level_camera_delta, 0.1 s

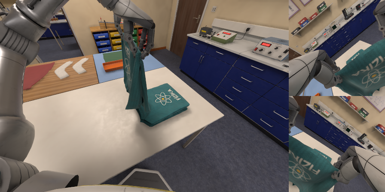R -17 143 354, 0 100 0, 94 0 35, 2, tips 16 35 135, 25 52 135, 6 55 136, -12 53 132. L -91 144 553, 0 100 0, -94 0 -35, 3, tips 16 -34 135, 25 -52 135, 7 -54 137, -11 -52 132. Base. Head 6 46. Camera 1379, 0 72 69, 100 0 0

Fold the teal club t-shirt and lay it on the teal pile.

R498505486500497500498t507549475i491474486m499484491r500499500 L493505484500498500497t507450474i492526486m497517490r500501500 B500500500
